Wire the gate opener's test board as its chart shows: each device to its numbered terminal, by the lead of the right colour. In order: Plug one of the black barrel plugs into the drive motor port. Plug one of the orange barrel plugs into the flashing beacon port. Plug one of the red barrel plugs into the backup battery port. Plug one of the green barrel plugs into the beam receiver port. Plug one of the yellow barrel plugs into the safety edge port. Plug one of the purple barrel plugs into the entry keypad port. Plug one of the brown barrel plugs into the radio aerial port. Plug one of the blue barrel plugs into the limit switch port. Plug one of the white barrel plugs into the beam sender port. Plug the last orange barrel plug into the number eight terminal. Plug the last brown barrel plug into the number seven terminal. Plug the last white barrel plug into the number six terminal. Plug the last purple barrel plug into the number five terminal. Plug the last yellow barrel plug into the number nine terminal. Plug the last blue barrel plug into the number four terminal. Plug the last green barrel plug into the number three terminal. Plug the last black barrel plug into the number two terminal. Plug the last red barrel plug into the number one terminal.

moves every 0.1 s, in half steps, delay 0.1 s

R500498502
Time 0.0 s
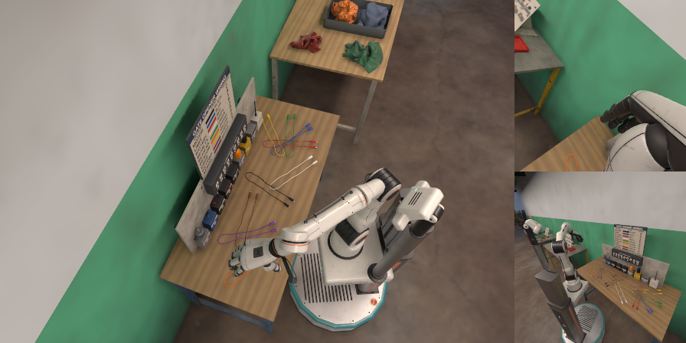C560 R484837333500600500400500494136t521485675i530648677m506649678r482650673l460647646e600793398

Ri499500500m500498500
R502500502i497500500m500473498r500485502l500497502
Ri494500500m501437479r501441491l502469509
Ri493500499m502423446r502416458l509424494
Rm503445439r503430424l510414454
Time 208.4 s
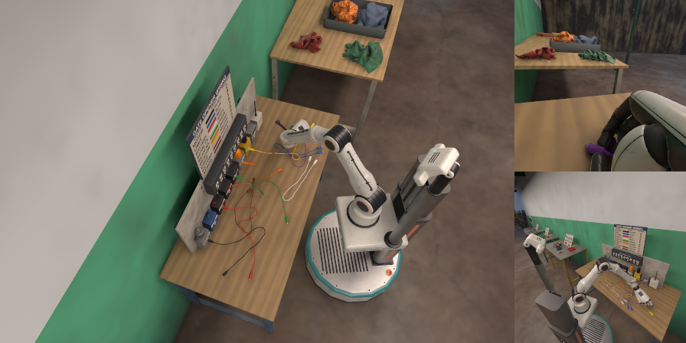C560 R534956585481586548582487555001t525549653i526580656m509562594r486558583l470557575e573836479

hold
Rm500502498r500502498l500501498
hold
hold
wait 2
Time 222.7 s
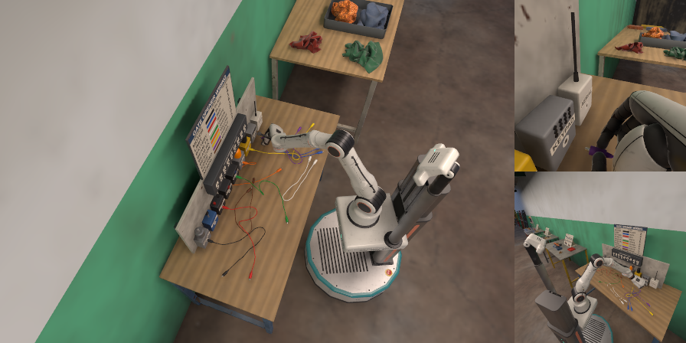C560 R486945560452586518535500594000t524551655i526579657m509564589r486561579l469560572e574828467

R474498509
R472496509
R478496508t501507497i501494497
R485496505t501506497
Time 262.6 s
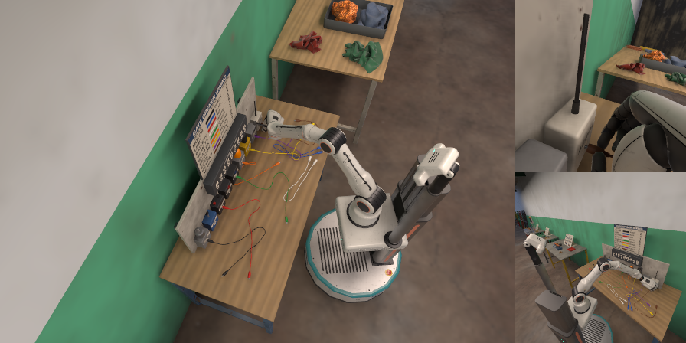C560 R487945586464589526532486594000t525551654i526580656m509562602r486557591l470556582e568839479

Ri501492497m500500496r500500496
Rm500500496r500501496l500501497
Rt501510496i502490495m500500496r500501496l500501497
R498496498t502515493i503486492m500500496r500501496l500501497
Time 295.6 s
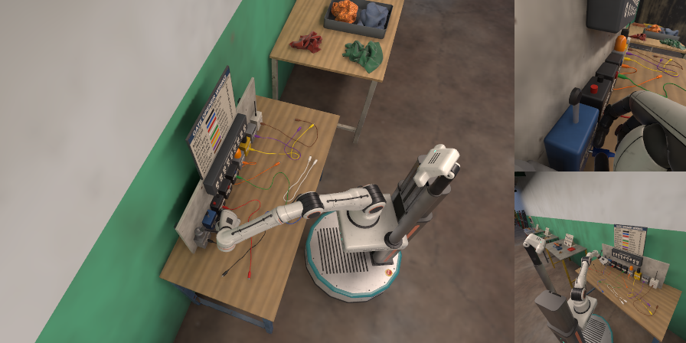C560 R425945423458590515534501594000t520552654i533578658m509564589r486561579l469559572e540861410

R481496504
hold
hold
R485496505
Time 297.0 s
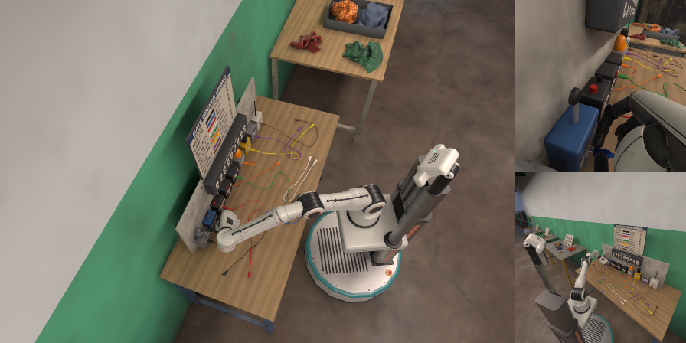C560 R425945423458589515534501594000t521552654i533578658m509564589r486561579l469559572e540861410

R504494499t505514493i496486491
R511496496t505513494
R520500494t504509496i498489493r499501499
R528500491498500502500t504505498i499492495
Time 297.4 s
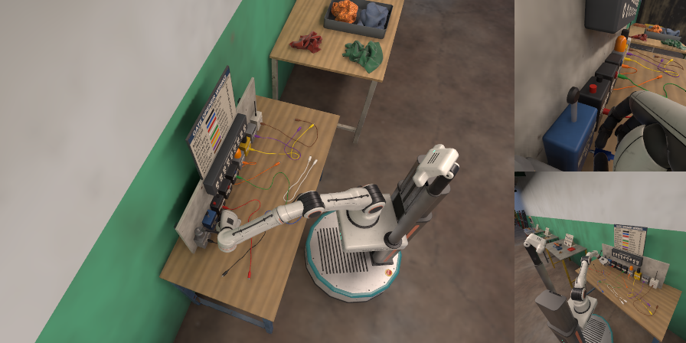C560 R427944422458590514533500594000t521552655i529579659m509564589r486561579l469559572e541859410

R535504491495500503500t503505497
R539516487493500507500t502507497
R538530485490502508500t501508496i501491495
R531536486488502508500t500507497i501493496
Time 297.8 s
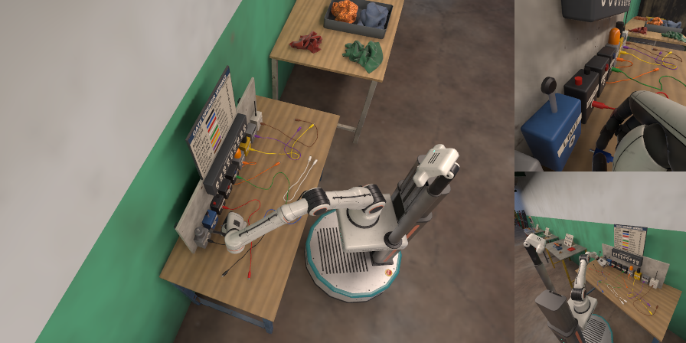C560 R434947419454588511533506594000t523550655i527578658m509564589r485561579l469559572e546851410

R522534490491502506500t500508496i501492495
R511524496493502503500t500509496i502490494
R504516499t500508496i502491495
R502508502t500509496i502490494
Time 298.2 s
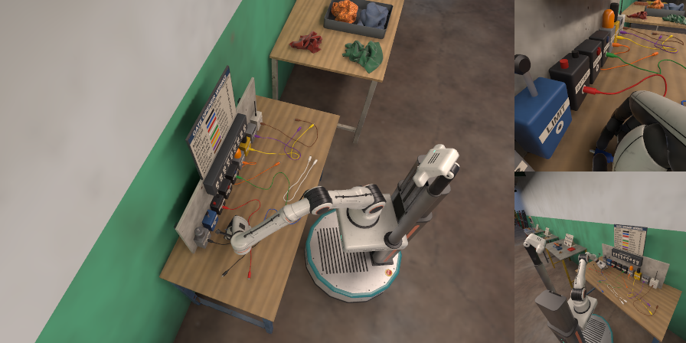C560 R437954416450587506534513593000t522550655i526578658m509564589r485561579l469559572e548848410

Rt501506497i501493496
R504498503
hold
Rt501505498i501495497
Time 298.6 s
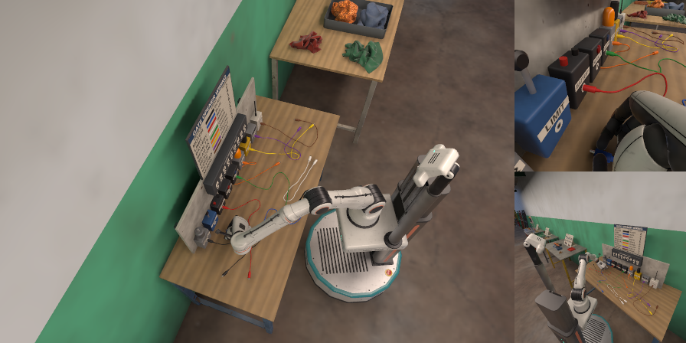C560 R437955416451587506534513593000t522550655i526578658m509564589r485561579l469559572e548849410

Rt500502499i500498499
Rt500499500i500501500
Rt500498500
Rt500498500i500502500
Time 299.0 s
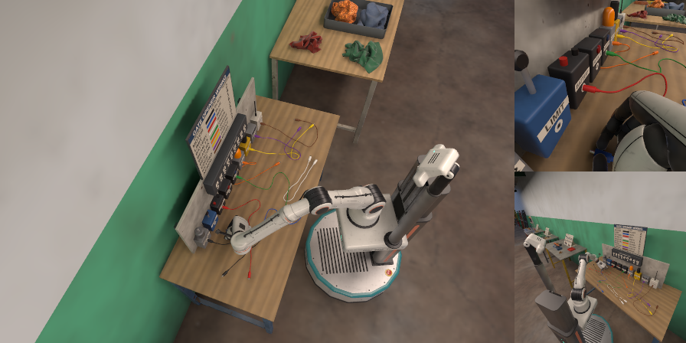C560 R437955416451587506534513593001t522550655i526579658m509564589r485561579l469559572e548848410

Rt500497500i500503500
Rt500495500i499507500m500499503r500499502l500499502
Rt501491500i498511499m500499508
Rt502494500i499509499m500499508r500497509l501497507
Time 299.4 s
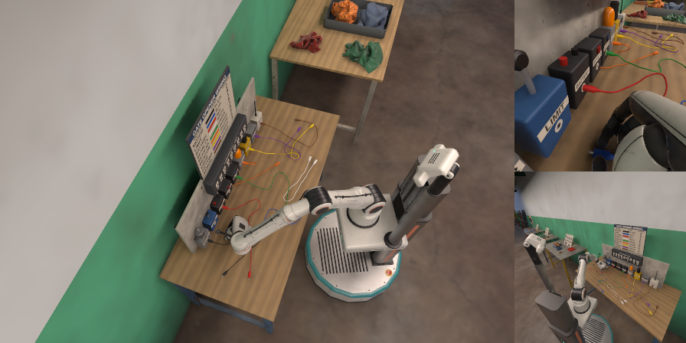C560 R437955416451587506534513593007t522545655i525584658m509563590r485560580l468559573e548848410

R502498500500500502500t502498500m499500509r500498506l501499504
Rm499500508r501497506l501498508
Rm500499507r501498505l501499506
Rl501499506
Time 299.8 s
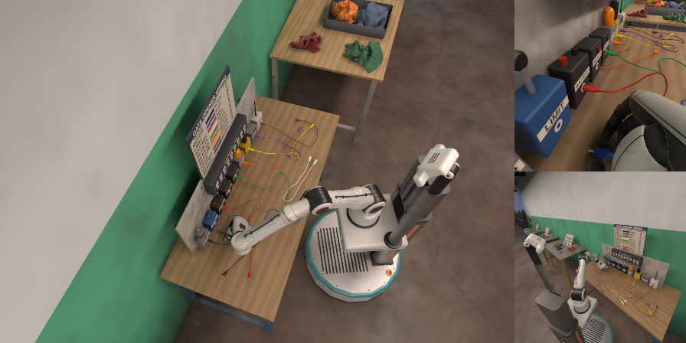C560 R437955416450586506534513593015t524541655i525592657m509562602r486557588l469556581e548848410

Rm500500502r500500503
R502496502m500500501r499501502
R508490500r499501502
R517482497m500500501
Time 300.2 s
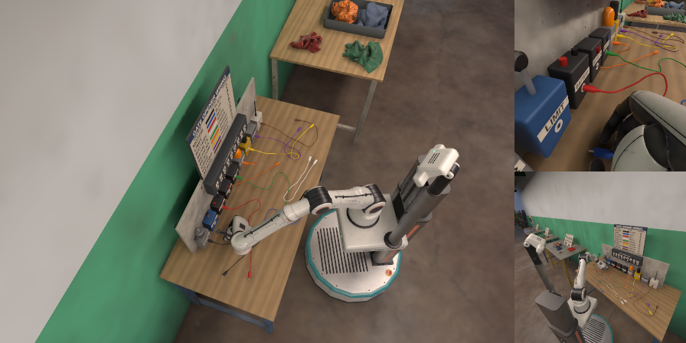C560 R437955416450586506534513593014t524542655i525592657m509562605r486557592l470555585e548848410

R522476494
R524474493r500500501
R517484497
hold
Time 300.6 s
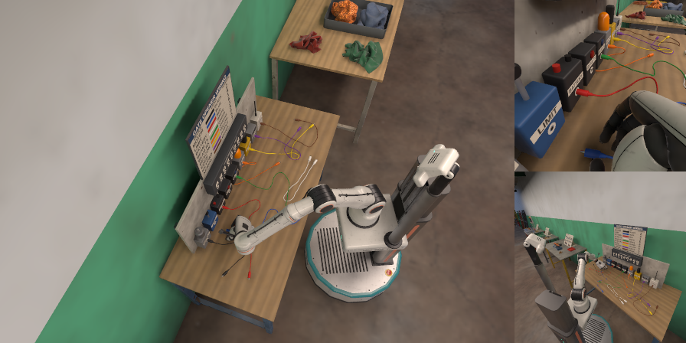C560 R442950415450586506534513593014t524542655i525592657m509562605r486557594l470556585e551844410

hold
R500498500
R500496502500498500500
R495498503500492500500
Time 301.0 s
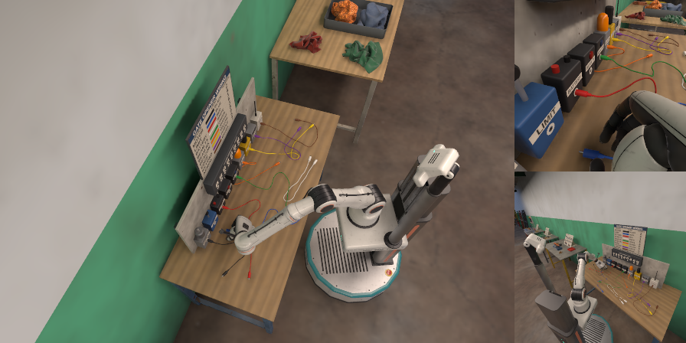C560 R442950415450586506534513593014t524542655i525592657m509562605r486557594l470556585e552843410

R490500508500486502500
R490502510498482502500
R490502508498482502500
R495512505500490502500
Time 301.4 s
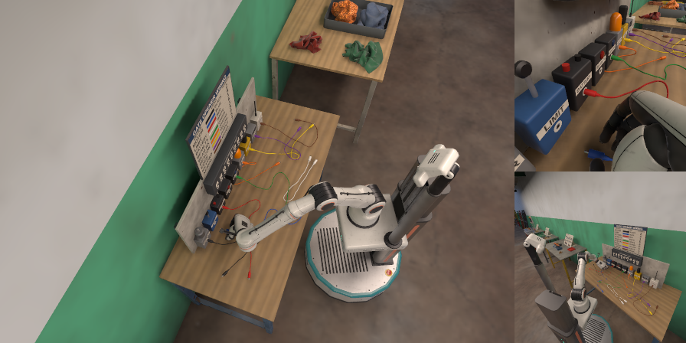C560 R439951416449586500523514596014t524542655i525592657m509562605r486557594l470556585e553841411

R500524502500496502500
R502526502
R502518502
R502508500
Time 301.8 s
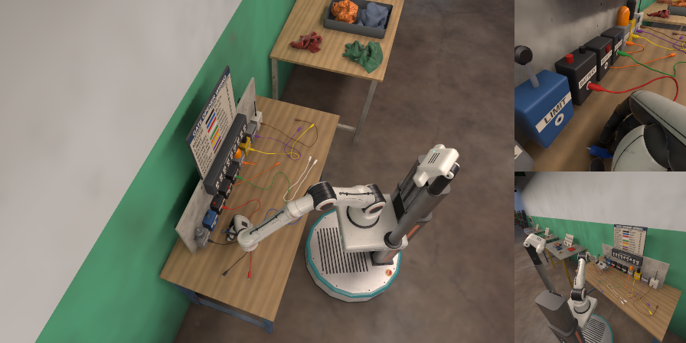C560 R438955416449586498520514597014t524542655i525591656m509562605r486557594l470556585e552842412

hold
hold
R502504500t501505500i500496501
hold
Rt500504500i500496501
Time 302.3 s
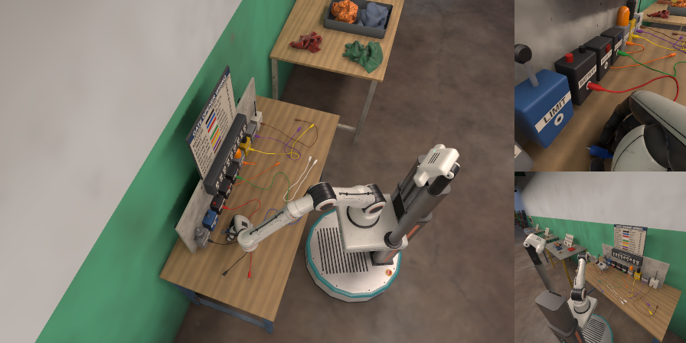C560 R438956416449586498520514597010t524544655i525589656m509562605r486557594l470556585e551843412

Rt500503500i500496501
Ri500496501
Rt500503500i500496501
Rt500503500i500496501
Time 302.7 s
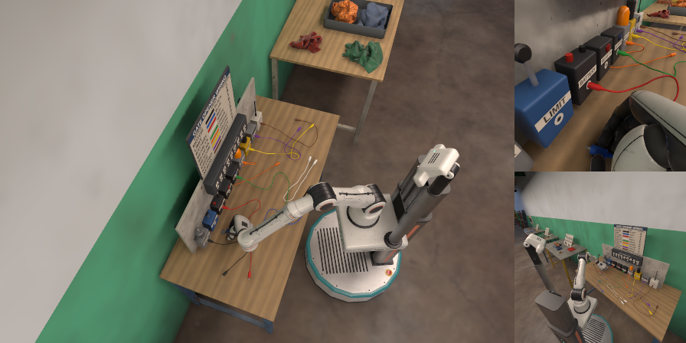C560 R438956416449586498520514597004t525548655i526583656m509562605r486557594l470556585e551843412

Rt500504500i500496501
Rt500504500i500496501
Rt500501498i500499499
Rt501504497i501496498m500500497r500501497l501500497
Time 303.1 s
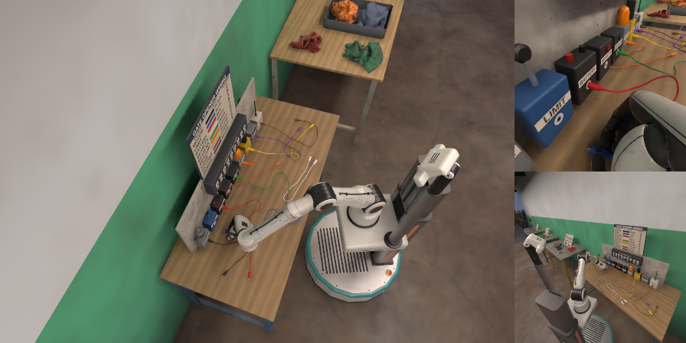C560 R438956416448586498520514597000t524550656i526580657m509562605r486557594l470556585e551843412

Rt501507496i501493496m500499495r500500496l501501496
Rt501508497r500500496
Rt501509497i501493497m500500495r500500496l501501496
Rm500500495r500500496
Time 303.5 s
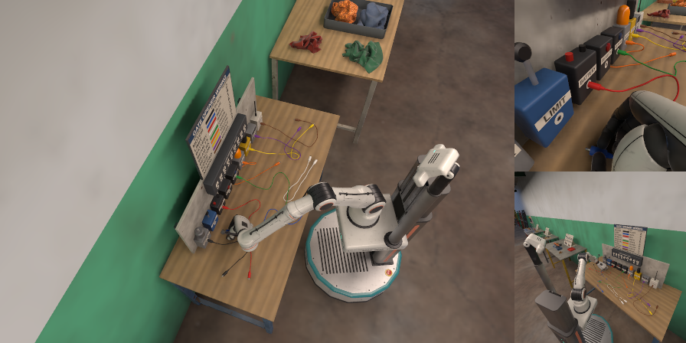C560 R438956416449586498520514597000t525551654i526579656m509561601r486557590l470556581e551843411

Rr500501496l501501497
Rm500500496r500501496l500501497
R504494501t501510496i502491496m500500496r500501496l500501497
R504480503500500502500t501511495i502490495m500500496r500501496l500501497
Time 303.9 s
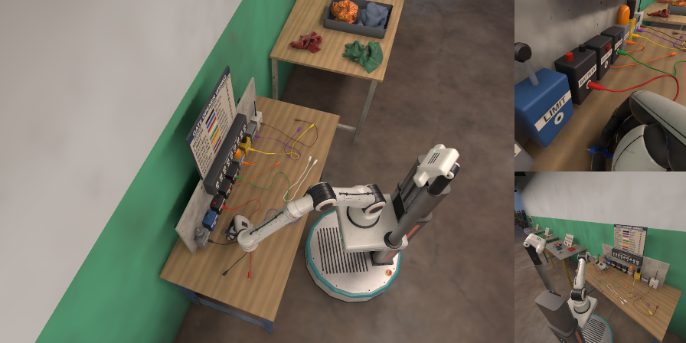C560 R438956416449586498520514597000t525551654i526579656m509561595r486558585l470558577e551843411

R508456502499500504500t501509496i501491496m500501496r500501496l500501497
R513434498499500506500t501506497i501494497m500501497l500501497
R522426494504502503500t501505498i501495498m500502498r499502498
R526430491513508495500i501494497m500502498
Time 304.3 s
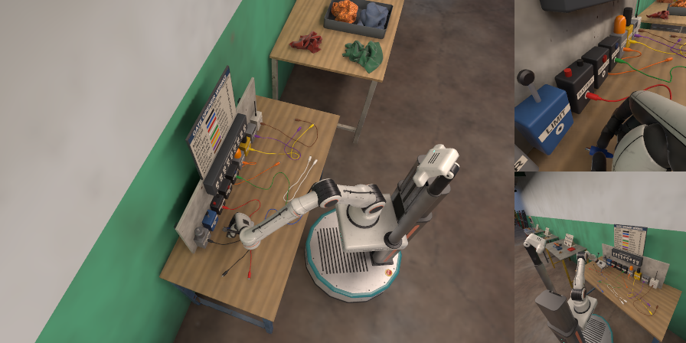C560 R440945415446584498519515597000t524551654i526579657m509562590r486559580l469559573e556837413

R518462493520516490500t501506497r499502499
R498506500519520487500t501508497i501492496
R478534506514518491500t501509496i502491495
R465534513507512497500t501510496i502490495
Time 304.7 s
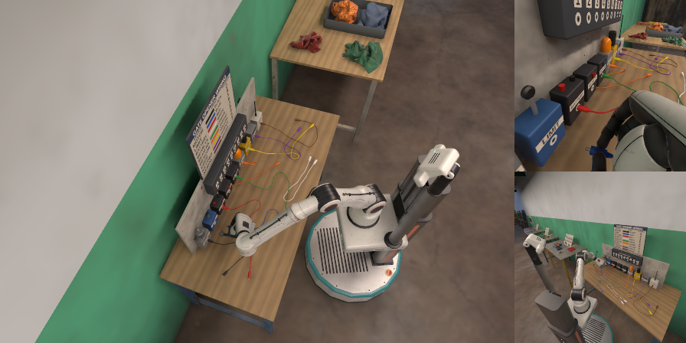C560 R443940415453587514531501595000t524551655i526579657m509564589r485560579l469559572e555840409

R466522516502508502500t501511495i502489494
R475512513499504504500
R484504507499502504500
Rt502509496i502491495
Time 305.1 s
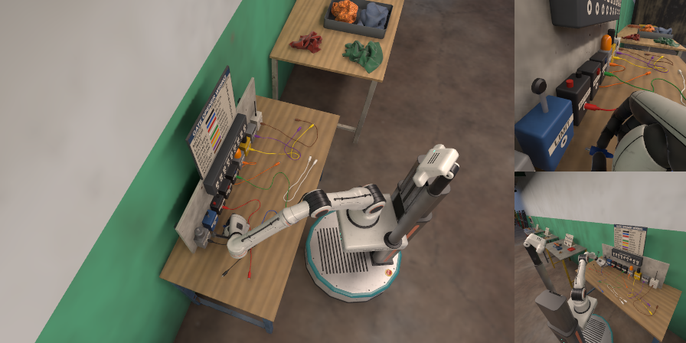C560 R436945418454587518536499593000t524551655i526579657m509564589r485560579l469559572e547851407

R500498502t501506498i501494497r500501499
Rt501505498i501495497
hold
R495498505
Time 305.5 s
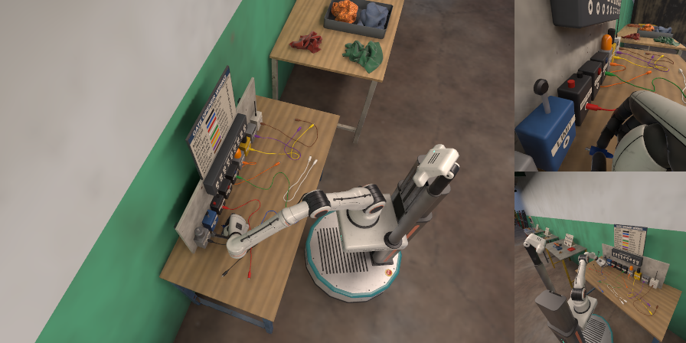C560 R435945418453586518536500593000t524551655i526579656m509564589r486561579l469559572e546852407

R482496509498504500500t501505498
R473498513
R473500513498502500500i501494497
R477498512t501506497i501493496
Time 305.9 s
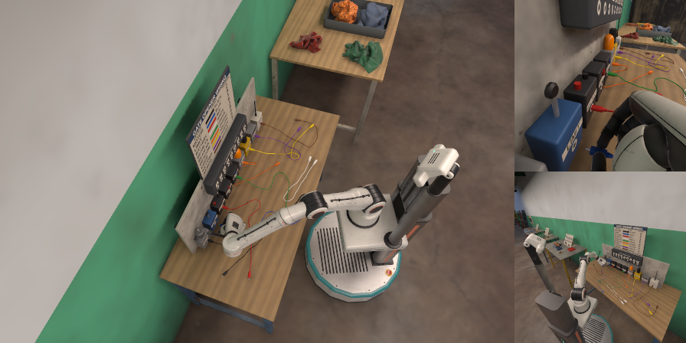C560 R431945420454587519538500592000t524551655i526579656m509564589r486561579l469559572e544855408

R482496509500500502500t501505498i501494497
R486498507i501495497
R489498506
R493498505
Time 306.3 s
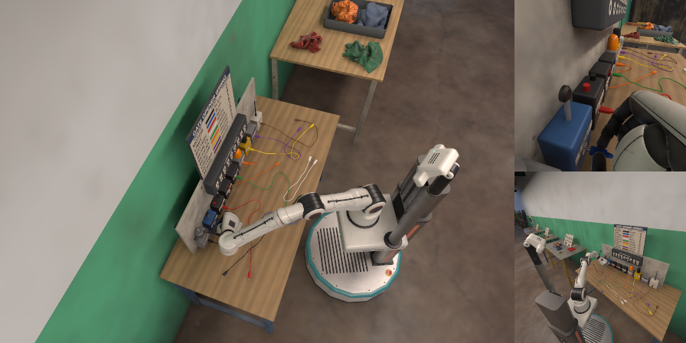C560 R427945421454587518538501592000t524551655i526579656m509564589r486561579l469559572e541860408

hold
Rt501506498i501493497
Rt501507497i501492496
Rt502508497i502491496
R498496502t502512495i502487493m500500501r500500501
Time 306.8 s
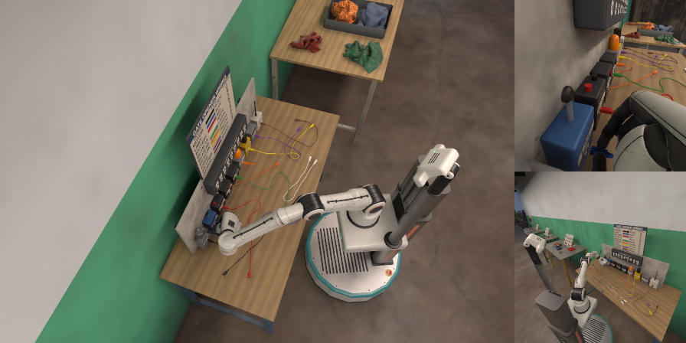C560 R426945422454587518538501592000t524551655i526579656m509564589r486561579l469559572e541861408

R495496503t503516493i503484491
R491496504
R489496506r499500499
R486496507
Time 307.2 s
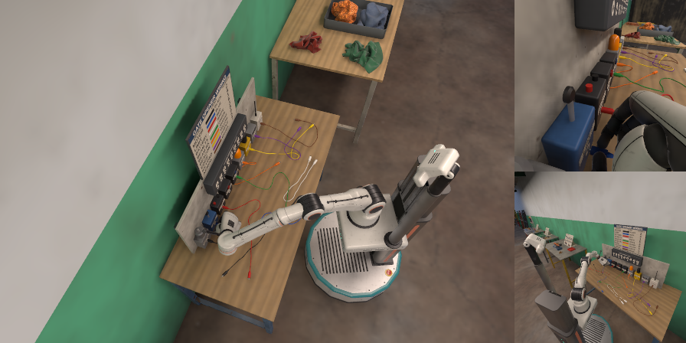C560 R425945422454587518538501592000t524552654i526580657m509564589r486561580l469559572e540862408

R484496509
R484496509
R484496507
R489496506
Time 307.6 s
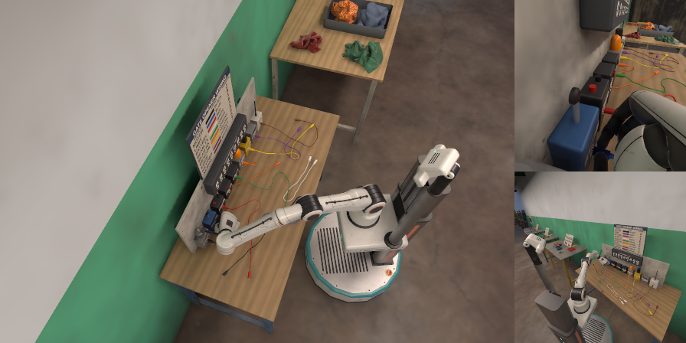C560 R423945422454587519538501592000t522552654i526580657m509564589r485561579l469559572e539864409

hold
hold
R493496505
R495496503
R500496502
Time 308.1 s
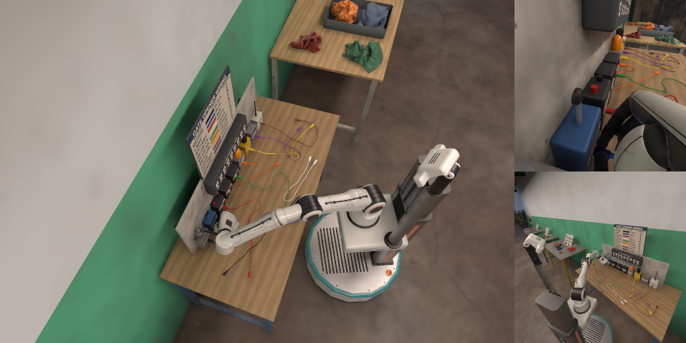C560 R423945422454587519539501592000t522552654i526580657m509564589r485561579l469559572e539865409

R504496501
R506496499t504516492m500500499r500501500
R508496500
hold
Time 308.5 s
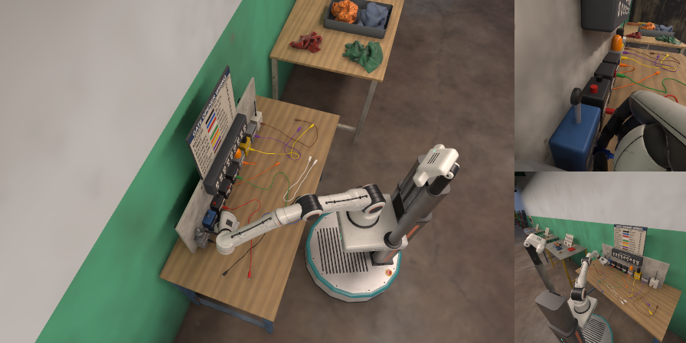C560 R423945422454587518538501592000t522552654i526580657m509564589r485561579l469559572e539863409

hold
R500496502
R495496505
hold
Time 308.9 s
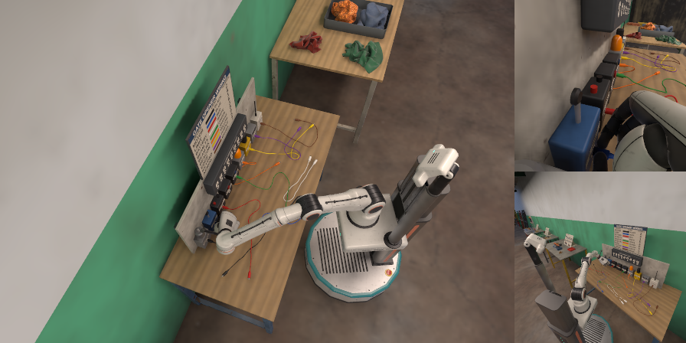C560 R423945422454587518538501592000t522552654i526580657m509564589r485561580l469559572e539863409

R495496503
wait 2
Rt502508497i502491496
R495496503t501500500i500499500
Rt500499500i500501500
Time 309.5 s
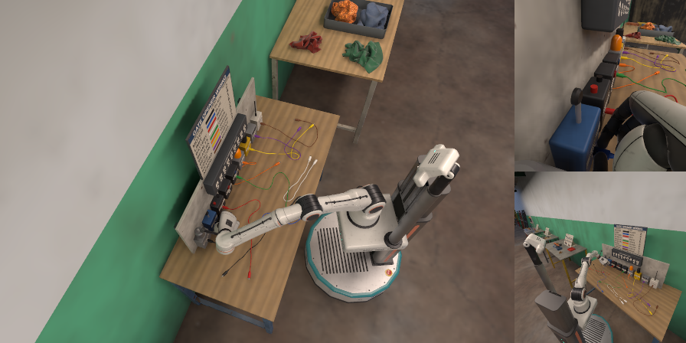C560 R423945422454587518538501592000t522552654i526580657m509564589r485561580l469559572e539864409

R497498504t501498500i500502500
R502500502t500497500i500503500
R504498501t500496500i500503500
R504498501t500492500i498510500m500498506r500497504l501498504
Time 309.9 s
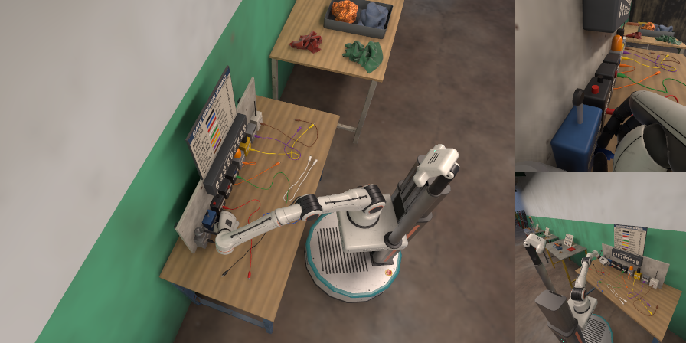C560 R423945422454587519538501592001t522550654i526582657m509564589r485561580l469559572e539864409

R506496501t501493500i498510499m500497510r501496505l500498504
R512490500500500498500t502495500i499507499m500497511r500497509l501497508
R523480498i500502500m500500509r500499507l500499505
R542470504501500496500i500499500m499501507r500499505l501500505
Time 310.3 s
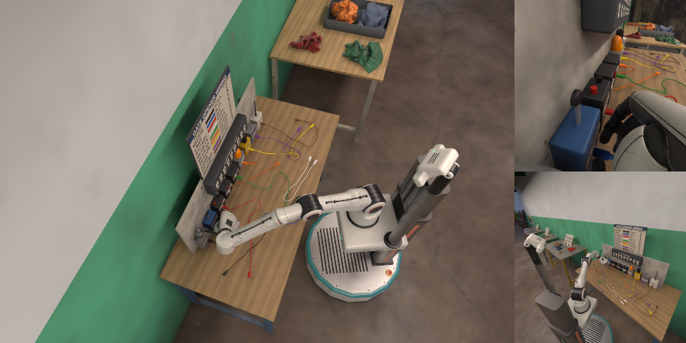C560 R424944422454587519538500592013t523543654i524592656m509561598r486557585l469557577e540863409

R560460516502502492500r500500503l501500502
R582458537502508492500r500500503l501500502
R599462555502514492500r500500503l500500502
R605470566502518492500l500500502
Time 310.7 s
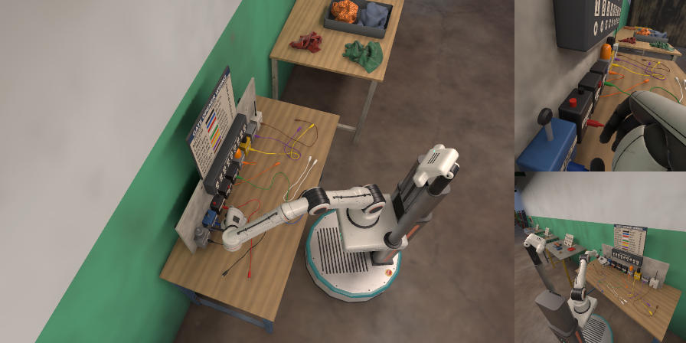C560 R437937426458588520540498592014t524542654i524592657m508562605r486557591l470556582e548848411

R610478573502522492500
R611484577502526492500l501499501
R613486580501528494500
R610490581503528495500
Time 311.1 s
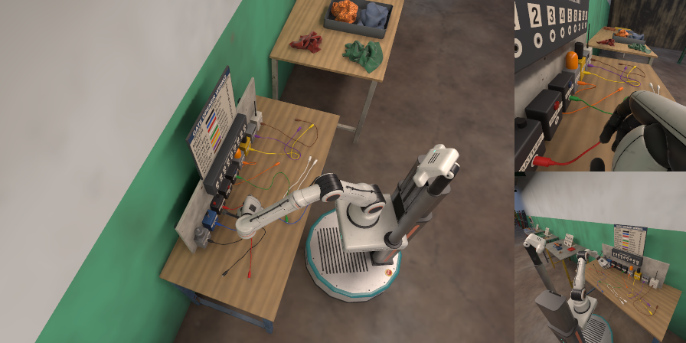C560 R460932441464590526552496585014t524542654i524592657m508562605r486557593l469556584e560832418

R608494583503528495500m500500501
R610496583503532496500
R606498580505532497500
R607500585505534497500
